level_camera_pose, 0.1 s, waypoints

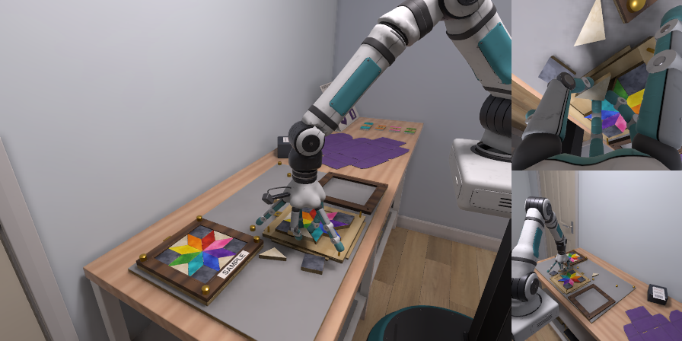R 108 457 651, 0 100 0, 53 0 85, 28, tips 0 -21 147, 110 -36 132, 13 18 147, -13 18 147, -110 -35 132. Base. Camera 520, -1 40 92, 100 3 0
R527614413500600500553500585028t500500500i500500500m500500500r500500500l500500500 B500500500

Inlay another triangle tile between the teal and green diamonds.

R527614413500600501553499585024t500501499m499500499r501499500 B499500500
